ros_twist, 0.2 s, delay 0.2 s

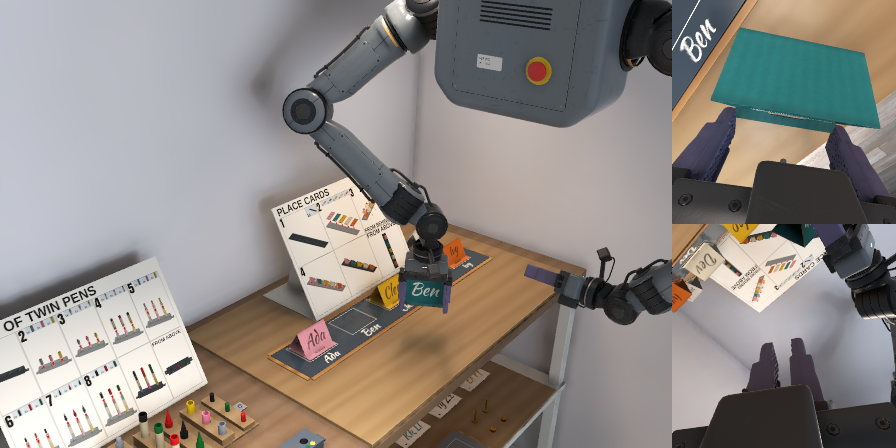R 129 -3 218, 0 100 0, -88 1 48, 16. L -18 186 125, -2 -1 -100, 52 -85 0, 89. Base. Camera -1274 -601 1004, 70 58 -42, 65 -76 1

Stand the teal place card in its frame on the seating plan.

right_twist: {linear: {x: 0.001, y: -0.003, z: 0.000}, angular: {x: 0.00, y: 0.00, z: 0.00}}
right_gripper: {position: 0.016}
left_twist: {linear: {x: -0.035, y: 0.184, z: -0.103}, angular: {x: -0.04, y: 0.02, z: 1.61}}
left_gripper: {position: 0.083}
cmd_vel: {linear: {x: 0.000, y: 0.000}, angular: {z: 0.00}}
